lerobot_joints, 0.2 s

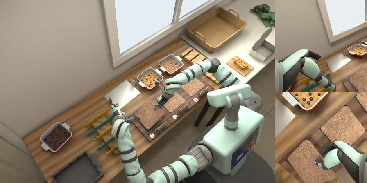R joints 127 28 -77 87 -95 83 -28, 494 176 75, 1 84 -54, 1 -54 -84, 3, tips 13 29 104, 17 46 103, 4 43 105. L joints 31 99 30 95 136 -89 54, 531 392 233, 16 -45 -88, -98 0 -17, 81, tips 13 10 103, 18 -89 104, 3 -89 105. Torso joints 89. Base. Camera 97 646 1217, 41 -34 -85, -64 -77 0
{"right_j1.pos": 126.9, "right_j2.pos": 28.4, "right_j3.pos": -76.9, "right_j4.pos": 86.5, "right_j5.pos": -95.5, "right_j6.pos": 83.1, "right_j7.pos": -28.1, "right_grip.pos": 4, "right_thumb_x.pos": 12.6, "right_thumb_y.pos": 29.2, "right_thumb_z.pos": 103.7, "right_index_x.pos": 17.0, "right_index_y.pos": 46.0, "right_index_z.pos": 103.1, "right_middle_x.pos": 3.5, "right_middle_y.pos": 43.5, "right_middle_z.pos": 105.4, "left_j1.pos": 31.2, "left_j2.pos": 99.3, "left_j3.pos": 29.8, "left_j4.pos": 94.6, "left_j5.pos": 135.6, "left_j6.pos": -88.5, "left_j7.pos": 54.2, "left_grip.pos": 100, "left_thumb_x.pos": 12.7, "left_thumb_y.pos": 10.3, "left_thumb_z.pos": 103.3, "left_index_x.pos": 17.8, "left_index_y.pos": -89.0, "left_index_z.pos": 104.3, "left_middle_x.pos": 3.4, "left_middle_y.pos": -89.5, "left_middle_z.pos": 105.3, "t1.pos": 89.3, "forward.pos": 0.0, "left.pos": 0.0, "turn_left.pos": 0.0}

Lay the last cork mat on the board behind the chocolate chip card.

{"right_j1.pos": 126.7, "right_j2.pos": 28.8, "right_j3.pos": -76.8, "right_j4.pos": 87.3, "right_j5.pos": -96.0, "right_j6.pos": 82.4, "right_j7.pos": -27.7, "right_grip.pos": 0, "right_thumb_x.pos": 11.4, "right_thumb_y.pos": 44.7, "right_thumb_z.pos": 97.7, "right_index_x.pos": 16.9, "right_index_y.pos": 39.5, "right_index_z.pos": 100.4, "right_middle_x.pos": 3.9, "right_middle_y.pos": 36.7, "right_middle_z.pos": 102.3, "left_j1.pos": 31.2, "left_j2.pos": 99.4, "left_j3.pos": 29.7, "left_j4.pos": 94.6, "left_j5.pos": 135.6, "left_j6.pos": -88.5, "left_j7.pos": 54.2, "left_grip.pos": 100, "left_thumb_x.pos": 12.7, "left_thumb_y.pos": 10.2, "left_thumb_z.pos": 103.3, "left_index_x.pos": 17.8, "left_index_y.pos": -89.0, "left_index_z.pos": 104.3, "left_middle_x.pos": 3.4, "left_middle_y.pos": -89.4, "left_middle_z.pos": 105.3, "t1.pos": 89.3, "forward.pos": -0.1, "left.pos": 0.1, "turn_left.pos": 0.0}
